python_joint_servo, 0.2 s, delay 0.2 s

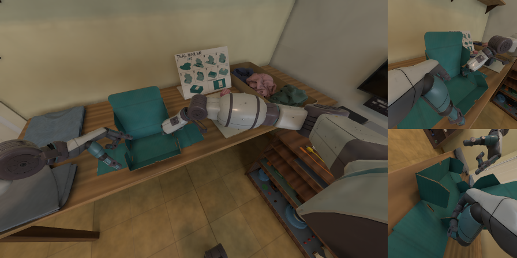R joints 79 54 -66 116 62 -44 -39, 689 -115 43, 50 -2 -86, 5 100 1, 0, tips 25 46 132, 28 65 135, 9 56 79. L joints 73 65 -56 125 81 -41 33, 588 110 141, -21 -54 -81, -89 45 -7, 75, tips 22 7 153, 21 -123 155, 9 -55 93. Torso joints 404. Base. Camera 217 -33 591, 59 -27 -76, -42 -91 0
right.servo_j([1.385, 0.942, -1.159, 2.023, 1.075, -0.768, -0.678])
right.gripper.move(0.000)
right.move_thumb(0.025, 0.046, 0.132)
right.move_index(0.028, 0.065, 0.135)
right.move_middle(0.009, 0.056, 0.079)
left.servo_j([1.276, 1.134, -0.969, 2.176, 1.419, -0.713, 0.568])
left.gripper.move(0.075)
left.move_thumb(0.022, 0.007, 0.153)
left.move_index(0.021, -0.123, 0.155)
left.move_middle(0.009, -0.055, 0.093)
torso.move(0.404)
base.move(0.000, 0.000, 0.000)

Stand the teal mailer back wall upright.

right.servo_j([1.383, 0.939, -1.162, 2.016, 1.075, -0.768, -0.681])
right.move_thumb(0.026, 0.058, 0.127)
right.move_index(0.031, 0.050, 0.125)
right.move_middle(0.009, 0.055, 0.079)
left.servo_j([1.216, 1.132, -0.940, 2.076, 1.709, -0.694, 0.544])
left.gripper.move(0.076)
